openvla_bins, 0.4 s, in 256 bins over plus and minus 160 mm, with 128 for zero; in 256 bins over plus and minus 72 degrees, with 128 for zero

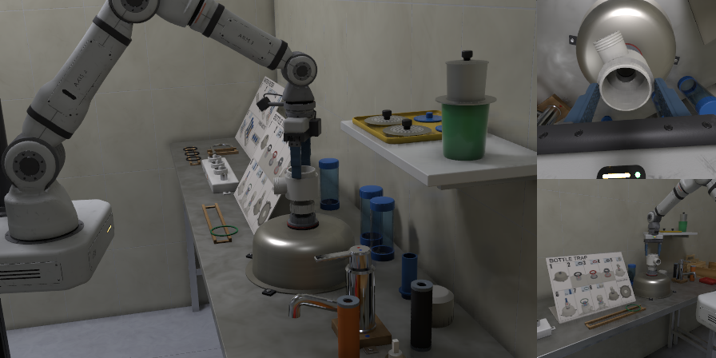R 74 -25 1514, 4 96 28, 30 -28 91, 71. Base. Camera 1450, -5 -96 -28

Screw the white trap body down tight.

128 128 128 128 130 128 126 128 128 128
